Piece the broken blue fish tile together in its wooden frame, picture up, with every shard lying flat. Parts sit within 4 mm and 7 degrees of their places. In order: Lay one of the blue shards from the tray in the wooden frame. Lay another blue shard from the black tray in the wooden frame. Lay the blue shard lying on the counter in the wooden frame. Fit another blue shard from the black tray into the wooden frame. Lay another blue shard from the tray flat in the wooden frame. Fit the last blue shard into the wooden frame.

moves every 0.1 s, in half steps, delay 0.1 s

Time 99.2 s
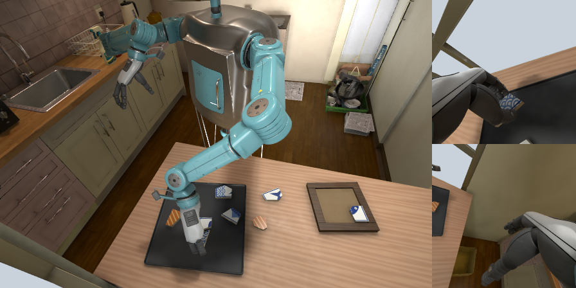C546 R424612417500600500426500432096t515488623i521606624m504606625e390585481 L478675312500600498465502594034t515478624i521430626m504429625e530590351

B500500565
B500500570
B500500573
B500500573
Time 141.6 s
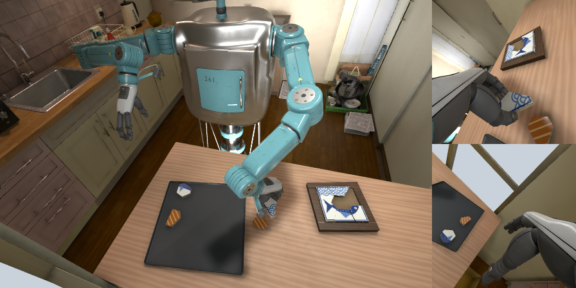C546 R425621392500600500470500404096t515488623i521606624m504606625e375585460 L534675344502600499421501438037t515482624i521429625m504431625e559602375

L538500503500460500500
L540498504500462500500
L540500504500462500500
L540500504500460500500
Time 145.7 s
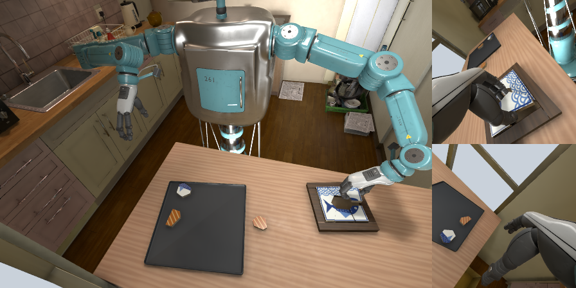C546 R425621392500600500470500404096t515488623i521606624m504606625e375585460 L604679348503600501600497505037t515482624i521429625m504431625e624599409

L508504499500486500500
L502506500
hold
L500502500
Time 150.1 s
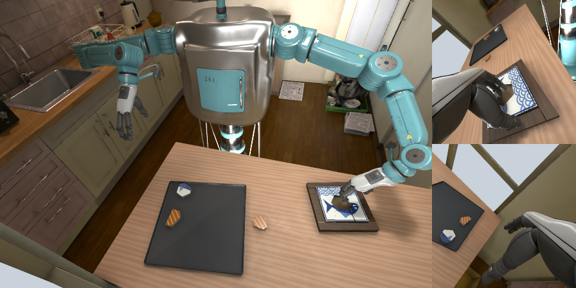C546 R425621392500600500470500404096t515488623i521606624m504606625e375585460 L605679348504600507599495513062t515497625i520408626m505431619e623600407

Lt500516498i495488498m501526460
Li498493498
Lt500504499i499497499m501503489
Lm501501494
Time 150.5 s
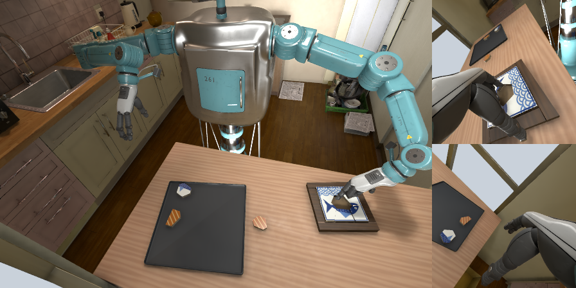C546 R425621392500600500470500404096t515488623i521606624m504606625e375585460 L605679348504600507599495513071t515512623i516396624m506457579e623600407

Lm501500495
L494498501t500495501i499507501
L483496504500502500500t500489502i500511502
L465492505t500488501i500511501
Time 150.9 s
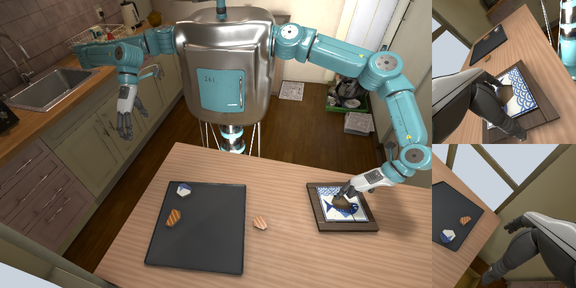C546 R425621392500600500470500404096t515488623i521606624m504606625e375585460 L603679348504600507599495513063t515507624i515402625m507457574e623599408

L442490510500504502500t500489499i500505500
L419488513500506502500i500504500
L403488516500506502500i500504497
L392488519498504502500t500497500i500502500
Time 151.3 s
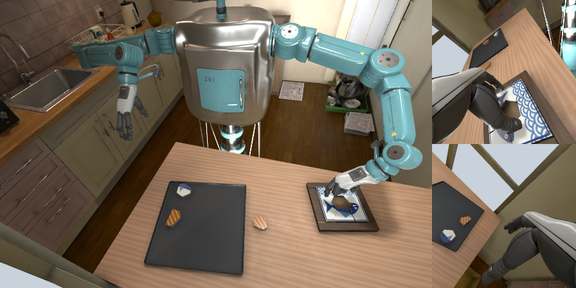C546 R425621392500600500470500404096t515488623i521606624m504606625e375585460 L588676350504600506599495509048t515496623i515410625m507457574e624598408

L388490518498504502500t500494499i500505501m500500498
L388492518500506502500t500498500i500502500m499500500e485500480
L388496518500506502500t500497501i500506499m500500498e480502473
L388498518500504502500m500500497
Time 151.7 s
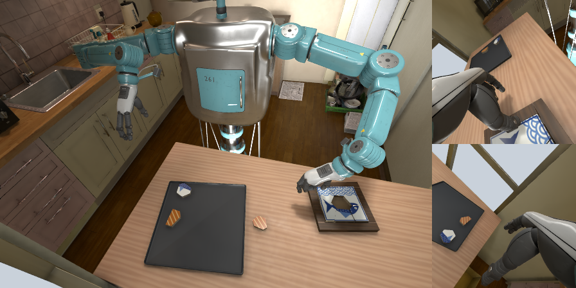C546 R425621392500600500470500404096t515488623i521606624m504606625e375584460 L564675354504600505600496505042t515493623i515414625m506457573e621598405

L390500518500504502500
L390500518498506502500t500504499i500496498m500500502
L390500518498506502500t501504498i500495499
L388500518498506502500
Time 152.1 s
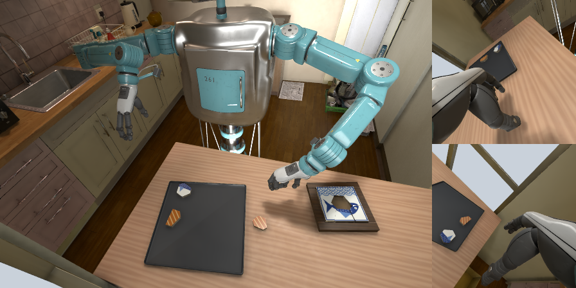C546 R425621392500600500470500404096t515488623i521606624m504606625e375585460 L540675357503600504600497502044t516494623i515413623m506457573e613601397

L388500518500504502500
L390500518500504502500
L390500518498506502500t499501500e432508456
L388500518498506502500t498500500
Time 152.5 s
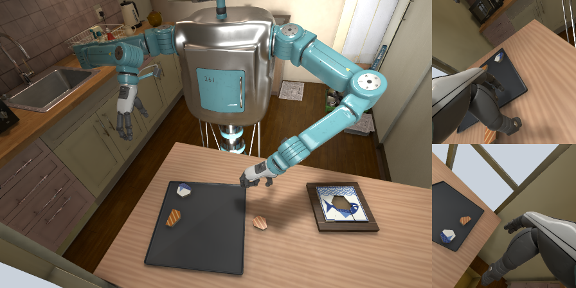C546 R425621392500600500470500404096t515488623i521606624m504606625e375585460 L517675361502600503600498498046t516495622i515412623m506457574e600604387

L388500518498504502500t498500500
L388500518500504502500
L390502518500506502500t499500500
L390506518498506502500
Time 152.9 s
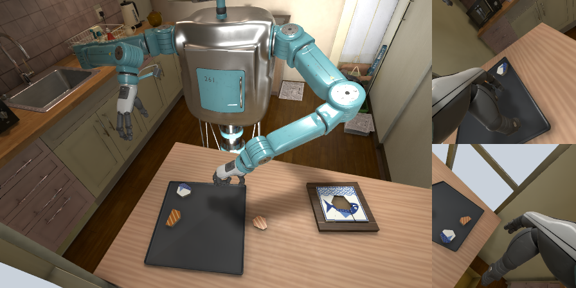C546 R425621392500600500470500404096t515488623i521606624m504606625e375585460 L493675365502600503600498494046t514495622i515412623m506457574e582607379

L390514518498504502500
L390522518498504502500e398516493
L390526518498506502500e394518503
L399528516498506502500e399522512
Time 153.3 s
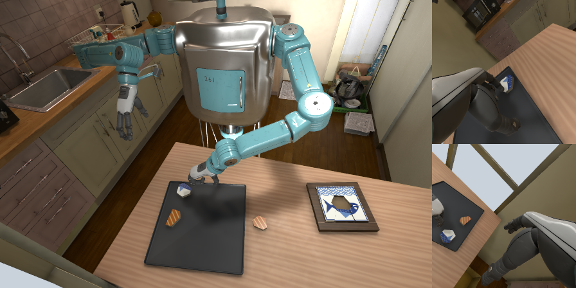C546 R425621392500600500470500404096t515488623i521606624m504606625e375584460 L469679368501600501600499490045t514495622i515412623m506457574e560610378

L413528516498504502500
L436524511498504502500
L459516506
L477510503498502502500
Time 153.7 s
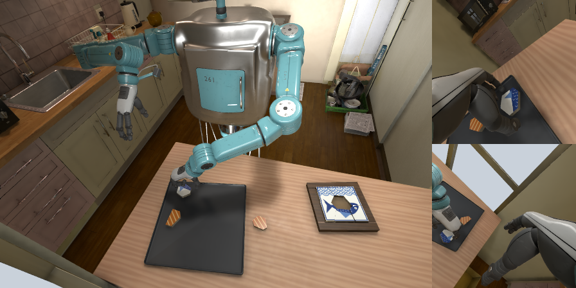C546 R425621392500600500470500404096t515488623i521606624m504606625e375585460 L454684371501600500599499487045t514495622i515412623m506457574e544615381

L492506501
hold
L500502500
L500502500
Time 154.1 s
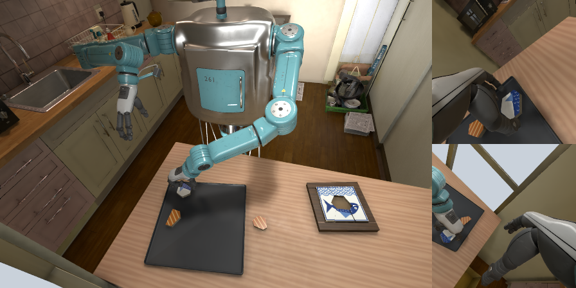C546 R425621392500600500470500404096t515488623i521606624m504606625e375585460 L454685371500600500599500487045t514495622i515412623m506457574e543615382

hold
hold
L500512500t501499498i500503496
L500526502t501496493i500505492
L500528502t501496493
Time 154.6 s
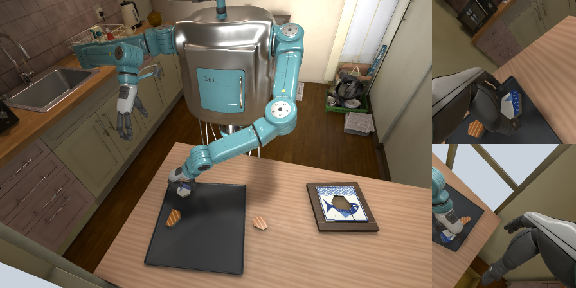C546 R425621392500600500470500404096t515488623i521606624m504606625e375585460 L454688371500600500599500487042t515493620i515416619m506457574e543617382

L500522500t500495491i500504492
L500514500t500495492i500504493
L500508500t501494492i501504493
Lt501495495i501504496
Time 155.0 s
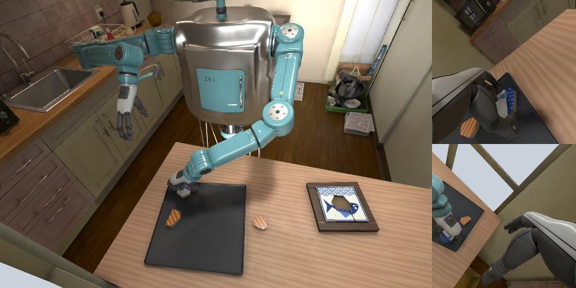C546 R425621392500600500470500404096t515488623i521606624m504606625e375585460 L454691371500600500599500487032t516486609i516421609m506457574e542619384

Lt501495497i501504498
Lt500499500i500501500
Lt499498500i500503500m500500498
Lm500500497
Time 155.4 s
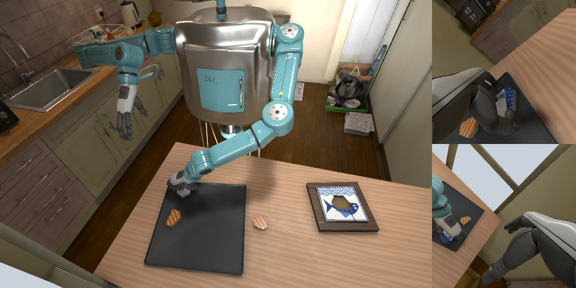C546 R425621392500600500470500404096t515488623i521606624m504606625e375585460 L454691371500600500599500487030t516484607i516421608m506457574e542619384

Lt500497499i501505499m500500497
L500494500m500500497
L502484500
L508468497500506500500i500504499m500500497
